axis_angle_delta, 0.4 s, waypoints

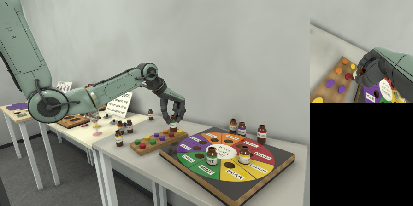R 488 -335 113, 0 0 -100, 75 -66 0, 25, tips 20 33 149, 31 76 150, 8 78 150, -14 52 67. Base. Camera -243 -503 384, 92 31 -24, 30 -95 -8

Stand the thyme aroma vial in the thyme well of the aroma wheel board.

position: -12.7 -10.3 0.4; rotation: 0.00 0.05 -1.00 6.6; gripper: 1.0; thumb: 0.1 1.2 -0.3; index: -0.1 -0.5 -0.1; middle: 0.0 -0.7 -0.2; ring: 0.0 0.0 0.0
